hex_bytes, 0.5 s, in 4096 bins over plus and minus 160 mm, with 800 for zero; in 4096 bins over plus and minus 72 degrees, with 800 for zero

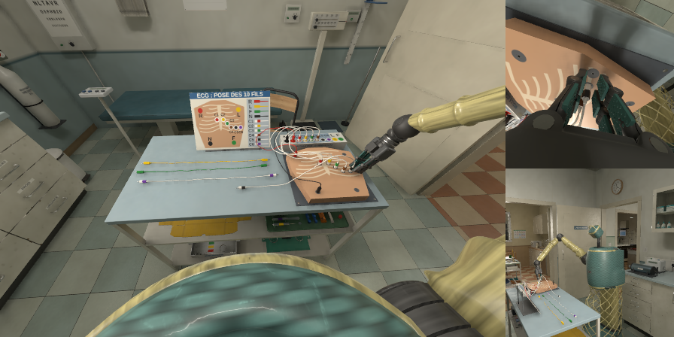R 484 565 535, -38 92 -3, 7 0 -100, 21. Base. Head -8 47. Camera 1454, 0 73 68, 100 0 0

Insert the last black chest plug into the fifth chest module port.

6CE7F941481585F83ED07800800800800800
